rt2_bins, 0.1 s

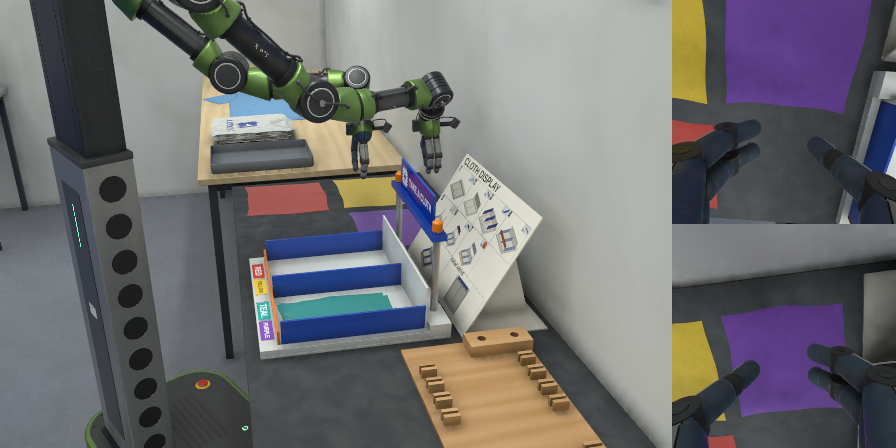R 715 -307 182, 4 -4 -100, -50 -87 2, 41, tips 0 -30 146, 12 28 147, -12 28 147. L 546 -211 183, 1 2 -100, -50 -87 -2, 40, tips 0 29 146, 12 -28 146, -12 -28 147. Base. Camera -575 -1546 795, 56 72 -41, 79 -62 -2

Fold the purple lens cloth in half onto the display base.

0 128 128 122 128 128 128 172 128 128 128 128 128 128 128 128 128 128 128 121 128 128 128 173 128 128 128 128 128 128 128 128 128 128 128 128
